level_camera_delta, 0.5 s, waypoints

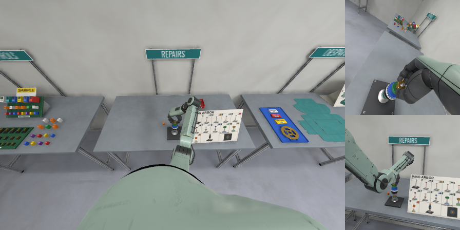R 19 760 546, 1 100 -1, -95 1 31, 21, tips 20 34 148, 31 73 150, 8 75 149, -13 48 76. Base. Head -18 51. Camera 953, 0 78 63, 100 0 0

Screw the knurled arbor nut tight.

R500499500501592500485t501513497i498493498m500493498r500501494 B499500500
